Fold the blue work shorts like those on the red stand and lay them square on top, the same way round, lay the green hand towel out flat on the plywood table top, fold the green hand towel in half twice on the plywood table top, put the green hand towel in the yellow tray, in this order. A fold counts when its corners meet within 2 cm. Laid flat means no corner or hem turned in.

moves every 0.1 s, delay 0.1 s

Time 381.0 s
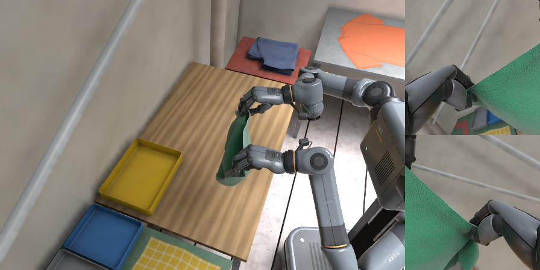C549 R536690442441580505420441505001t514539623i524555626m506557628r487547621e612712513 L527689386442580511579559483000t516458621i524445624m506445624r487450621e599724312

R499471503500500506500 L499473503501500506500e491487503
R499473502500500505500 L499476503501500505500e492489503
R499479502500501504500 L499481503501500504500
R500485501500500503500 L499487502501500503500
R500493501500500502500 L499494501
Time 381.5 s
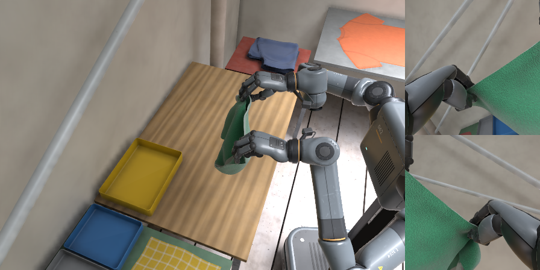C549 R535676444434575506425434506001t514539623i524555626m506558628r487547621e609706512 L526676388435575514573566484000t516457621i524445624m506445624r487450621e595718314

R500497500 L500498500
hold
hold
hold
hold
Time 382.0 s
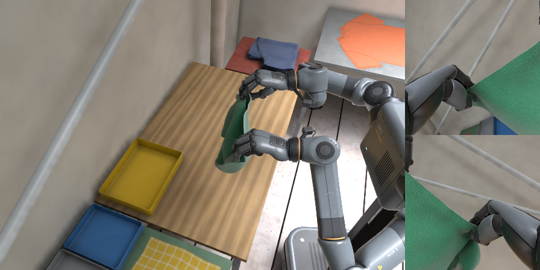C549 R535674444433574506426433506001t514539623i524555626m506558628r487547621e609706512 L525675388435574514573567484000t516457621i524445624m506445624r487450621e594718314

hold
hold
hold
hold
hold
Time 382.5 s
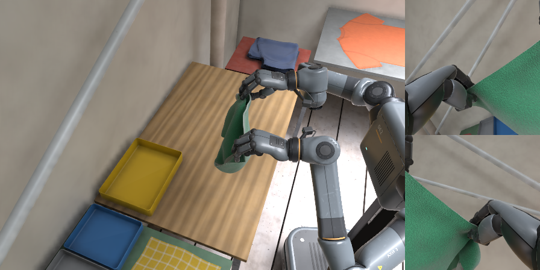C549 R535675444433574506426433506001t514539623i524555626m506558628r487547621e609706512 L525675388435574514573567484000t516457621i524445624m506445624r487450621e594718314

hold
hold
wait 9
R500504502498500499500 L500498502498500500500
R500508504495499499500 L500497504497500500500
R500513507492499499500 L500495506496500499500
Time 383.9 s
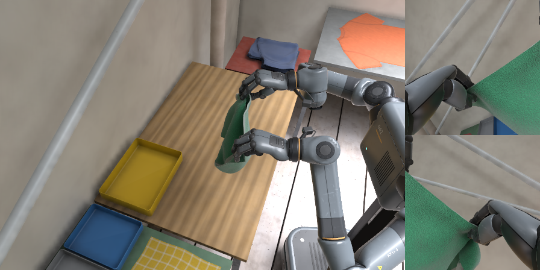C549 R535675444434575505426433507001t514539623i524555626m506558628r487547621e609706512 L525675388435574513573567484000t516457621i524445624m506445624r487450621e594717314

R500516508489499498500 L501494508495500499500
R499519508487499497500 L501493510493500499500
R499521507486499497500e517521506 L500493511493500498500
R499521506485499497500e518521505 L500492511493500498500
R499521505485499497500t508539479 L500492511493500499500
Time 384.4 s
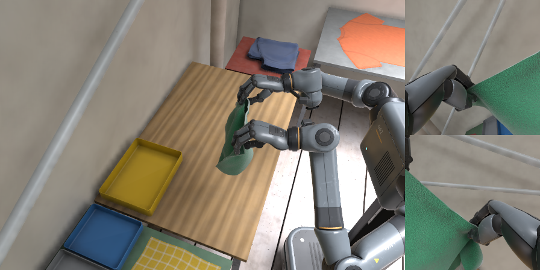C549 R534684447437576488423439518001t514539623i524555626m506558628r487547621e616716515 L525672392436577505574563477000t516457621i524445624m506445624r487450621e589711318

R499520503485499497500 L500492510493500499500
R499519502485498497500 L500492510492500498500
R499519500486497497500 L501492511492500499500
R498519499486497497500 L501493511493500499500
R497518497485497498500 L500492511493499499500
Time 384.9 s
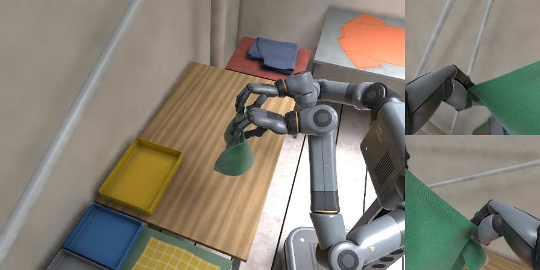C549 R534695447442573464419450531001t514539623i524555626m506558628r487547621e625729515 L526668398438578494575558468000t516457621i524445624m506445624r487450621e585702324

R497518495485497498500 L500492511493499499500
R497517493486497498500 L500492511493499499500
R497515492486497498500 L500493510493500498500
R496513492485497498500e510515491 L501493510493500498500
R496512492485496498500 L501492511492499499500
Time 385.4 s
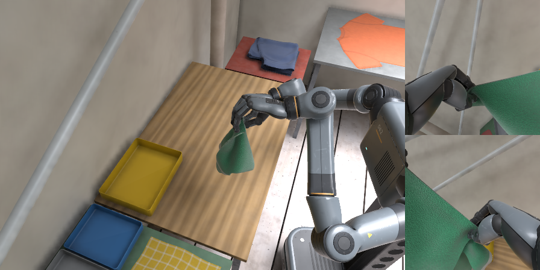C549 R532704444447562442415463538001t514539623i524555626m506557628r487547621e632740510 L526664403440578482577551462000t516457621i524445624m506445624r487450621e581694331

R496511491486495499500 L500492511492499499500
R497510489486495500500 L500493511493499499500
R496510487485496499500 L500493511493499499500
R496509486486496499500 L501492510493499499500
R496508486487496500500 L501493509493499499500
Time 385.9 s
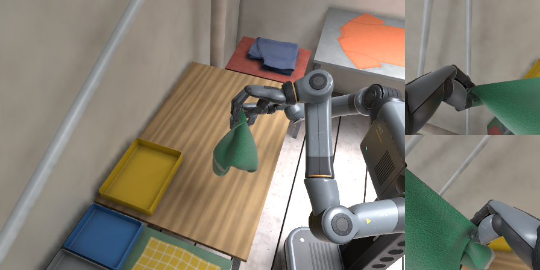C549 R530709437454545423411476539001t513539623i524554626m506557628r487547621e637748503 L526660409441575470579544456000t516457621i524445624m506445624r487450621e580686338

R497506487488496500500 L501494509494499500500
R498505489491497499500 L501495508496499500500
R498503492493498500500 L500496505497500499500
R499501496i498474487 L500498502498500500500
R500500499499499500500
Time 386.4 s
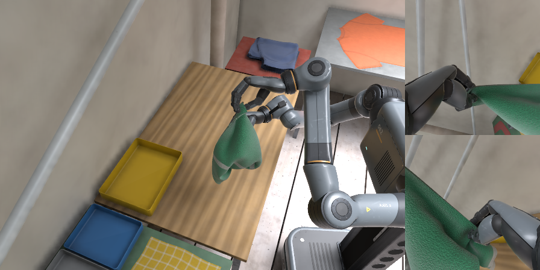C549 R529712431459529413409484538001t513539623i524554626m506557628r487547621e638753497 L526657413443572461580538454000t516457621i524445624m506445624r487450621e579680344

hold
hold
hold
L500499500
hold
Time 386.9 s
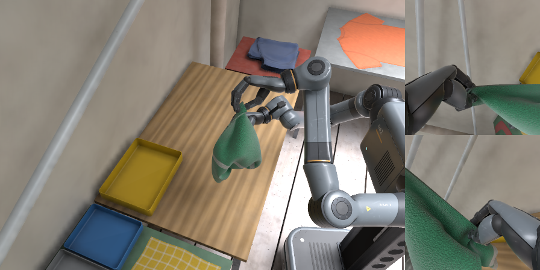C549 R529712431460528413409484537001t513539623i524554626m506557628r487547621e638753497 L526657413443572461580539454000t516457621i524445624m506445624r487450621e579680344

hold
hold
hold
hold
hold
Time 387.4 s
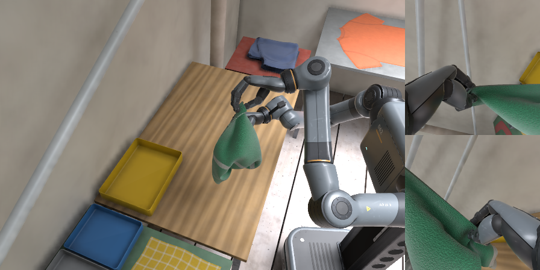C549 R529712431460528413409484537001t513539623i524554626m506557628r487547621e638753497 L526657413443572461580539454000t516457621i524445624m506445624r487450621e579680345

hold
hold
hold
hold
hold
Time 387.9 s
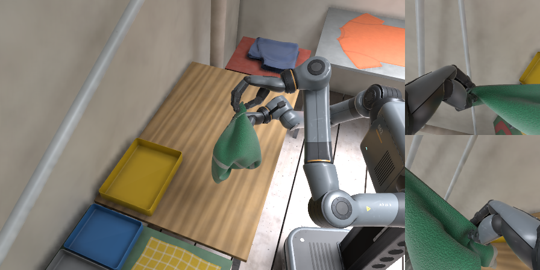C549 R529712431460528413409484537001t513539623i524554626m506557628r487547621e638753497 L526657413443572461580539454000t516457621i524445624m506445624r487450621e579680345

hold
hold
hold
hold
hold
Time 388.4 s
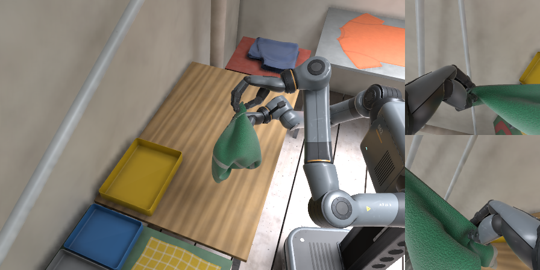C549 R529712431460528413409484537001t513539623i524554626m506557628r487547621e638753497 L526657413443572461580539454000t516457621i524445624m506445624r487450621e579680345

hold
hold
hold
Rt509539479r500501500
Rt507527487i499484493m500489493r499506500
Rt504503497i500503498m500503496r499516501
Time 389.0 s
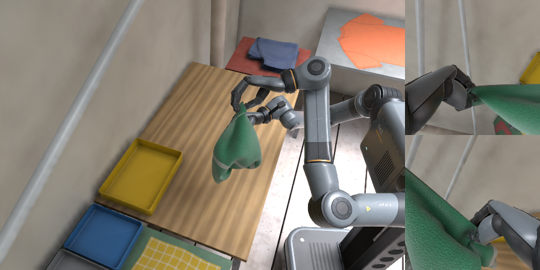C549 R529712431460528413409484537001t513539623i524554626m506557628r487547621e638753497 L526657413443572461580539454000t516457621i524445624m506445624r487450621e579680345

Rt503485500i502516500m500515498r498523500
Rt504482501i502516499m500514498
Rt503481501i502515499m500511499
Rt501492500i501506499m500503499
Rt500499500i500501500
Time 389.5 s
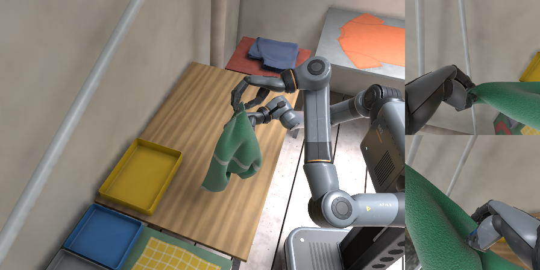C549 R529712431460528413409484537032t517523624i526571625m506572625r485571621e638753497 L526657413443572461580539454000t516457621i524445624m506445624r487450621e579680345

Rt499502500r500501500
Rt499503500i500501500r500499500
Rt500506499i500499500m500499500r500497500
Rt501510499i500497500m500498500
Rt500499500i500499500m500499500r500501500
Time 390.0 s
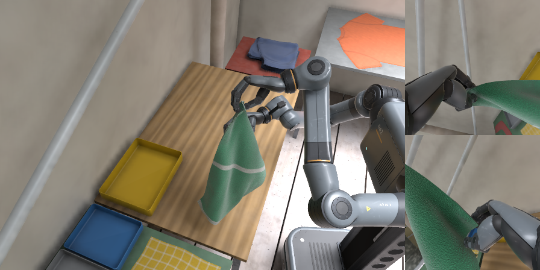C549 R529712431460528413409484537033t517523623i526573624m506572624r485570621e638753497 L526657413443572461580539454000t516457621i524445624m506445624r487450621e579680345

Rr500503500
Ri500501500m500501500
hold
hold
hold
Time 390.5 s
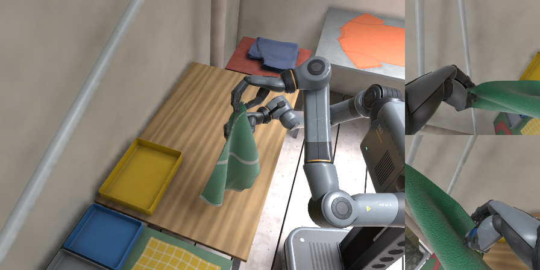C549 R529712431460528413409484537032t517523623i526572624m506572624r485572621e638753497 L526657413443572461580539454000t516457621i524445624m506445624r487450621e579680345

hold
hold
hold
hold
hold
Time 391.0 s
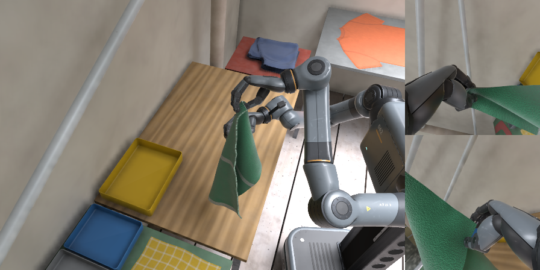C549 R529712431460528413409484537033t517522623i526572624m506572624r485572621e638753497 L526657413443572461580539454000t516457621i524445624m506445624r487450621e579680345

hold
hold
hold
hold
hold
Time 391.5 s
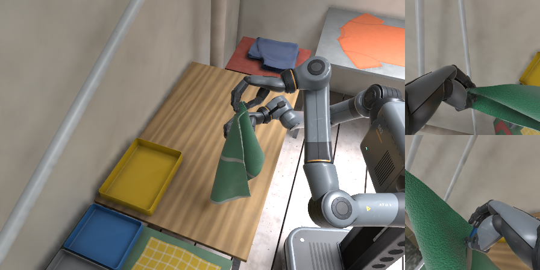C549 R529712431460528413409484537033t517522623i526572624m506572624r485572621e638753497 L526657413443572461580539454000t516457621i524445624m506445624r487450621e579680345

hold
hold
hold
hold
hold
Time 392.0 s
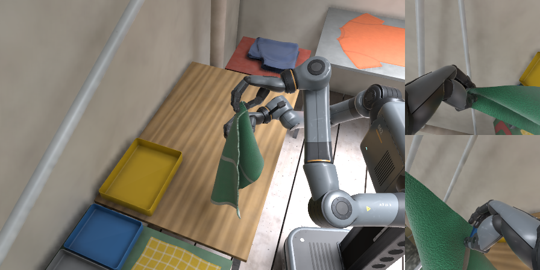C549 R529712431460528413409484537033t517522623i526572624m506572624r485572621e638753497 L526657413443572461580539454000t516457621i524445624m506445624r487450621e579680345

hold
hold
hold
hold
hold
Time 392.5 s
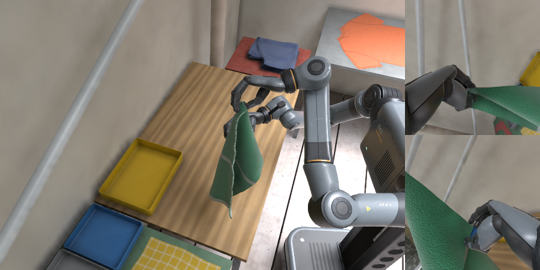C549 R529712431460528413409484537033t517522623i526572624m506572624r485572621e638753497 L526657413443572461580539454000t516457621i524445624m506445624r487450621e579680345

hold
hold
hold
hold
hold
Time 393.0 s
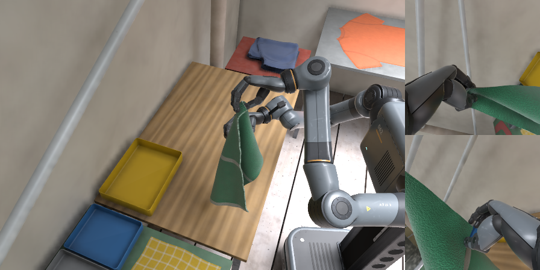C549 R529712431460528413409484537033t517522623i526572624m506572624r485572621e638753497 L526657413443572461580539454000t516457621i524445624m506445624r487450621e579680345

hold
hold
hold
hold
hold
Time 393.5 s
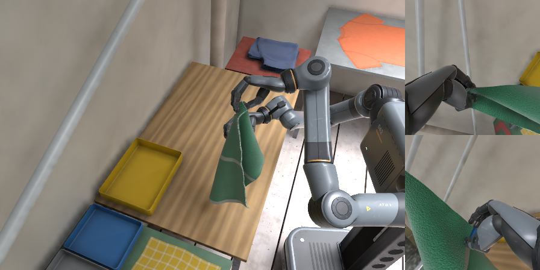C549 R529712431460528413409484537033t517522623i526572624m506572624r485572621e638753497 L526657413443572461580539454000t516457621i524445624m506445624r487450621e579680345

hold
hold
hold
hold
hold
